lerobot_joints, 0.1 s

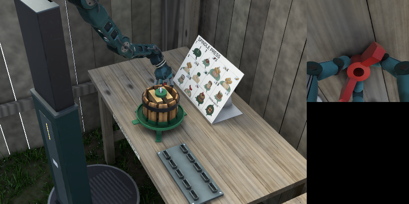R joints -8 24 41 -45 -58 -89, 506 -4 21, 0 0 -100, -49 87 0, 36, tips 0 -23 153, 24 14 154, -24 14 154. Torso joints 835. Base. Camera -620 -1279 1302, 50 60 -63, 77 -64 1
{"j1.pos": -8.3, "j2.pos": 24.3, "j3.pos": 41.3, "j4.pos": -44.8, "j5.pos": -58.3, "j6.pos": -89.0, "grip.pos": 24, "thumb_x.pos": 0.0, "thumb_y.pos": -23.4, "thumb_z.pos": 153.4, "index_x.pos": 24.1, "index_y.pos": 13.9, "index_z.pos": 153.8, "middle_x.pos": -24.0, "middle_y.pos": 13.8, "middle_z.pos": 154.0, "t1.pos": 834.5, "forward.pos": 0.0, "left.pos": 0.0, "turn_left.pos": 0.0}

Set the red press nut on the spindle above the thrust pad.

{"j1.pos": -8.3, "j2.pos": 24.4, "j3.pos": 41.2, "j4.pos": -44.8, "j5.pos": -58.2, "j6.pos": -89.0, "grip.pos": 12, "thumb_x.pos": 0.0, "thumb_y.pos": -5.6, "thumb_z.pos": 146.1, "index_x.pos": 17.1, "index_y.pos": 9.9, "index_z.pos": 152.3, "middle_x.pos": -17.0, "middle_y.pos": 9.8, "middle_z.pos": 152.5, "t1.pos": 834.5, "forward.pos": -0.2, "left.pos": 0.0, "turn_left.pos": 0.0}
